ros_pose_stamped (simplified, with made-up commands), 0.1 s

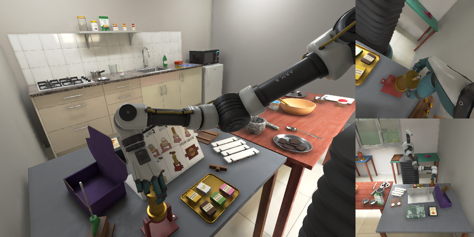R 440 -431 184, 0 0 -100, -3 100 0, 62, tips 15 9 125, 24 85 126, 6 86 126, -10 40 66, -22 39 59. Base. Camera 571 -54 594, -47 -78 -41, -84 53 -5
pose: {position: {x: 0.4403, y: -0.4312, z: 0.1844}, orientation: {x: 0.017, y: -1.000, z: 0.001, w: 0.001}}
gripper: {position: 0.0619}
thumb: {thumb_x: 0.0148, thumb_y: 0.0087, thumb_z: 0.1246}
index: {index_x: 0.0238, index_y: 0.0855, index_z: 0.1255}
middle: {middle_x: 0.0060, middle_y: 0.0855, middle_z: 0.1258}
ring: {ring_x: -0.0099, ring_y: 0.0401, ring_z: 0.0660}
little: {little_x: -0.0216, little_y: 0.0387, little_z: 0.0594}
base: {forward: 0.0000, left: 0.0000, turn_left: 0.000}

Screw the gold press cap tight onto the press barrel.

pose: {position: {x: 0.4403, y: -0.4313, z: 0.1844}, orientation: {x: 0.004, y: -1.000, z: 0.002, w: 0.000}}
gripper: {position: 0.0529}
thumb: {thumb_x: 0.0148, thumb_y: 0.0126, thumb_z: 0.1246}
index: {index_x: 0.0238, index_y: 0.0805, index_z: 0.1255}
middle: {middle_x: 0.0060, middle_y: 0.0806, middle_z: 0.1258}
ring: {ring_x: -0.0099, ring_y: 0.0403, ring_z: 0.0654}
little: {little_x: -0.0214, little_y: 0.0387, little_z: 0.0595}
base: {forward: 0.0001, left: 0.0001, turn_left: 0.000}
